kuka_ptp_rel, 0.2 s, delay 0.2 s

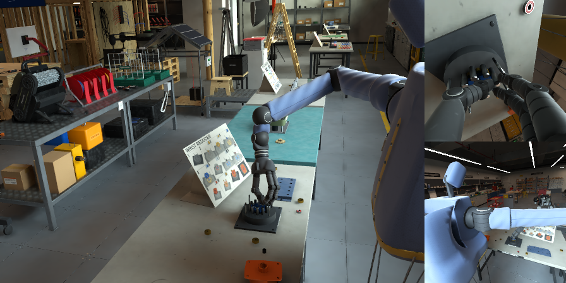R joints 88 69 -105 117 -60 20 -18, 562 -302 88, -19 51 -84, -88 29 38, 1, tips 0 -12 177, 15 14 179, -15 8 177. Torso joints 773. Base. Camera 282 1134 871, 31 -89 -33, -95 -31 -5

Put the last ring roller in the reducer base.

PTP_REL {A1 -0.10, A2 0.01, A3 -0.03, A4 -0.07, A5 0.06, A6 -0.04, A7 -0.11}
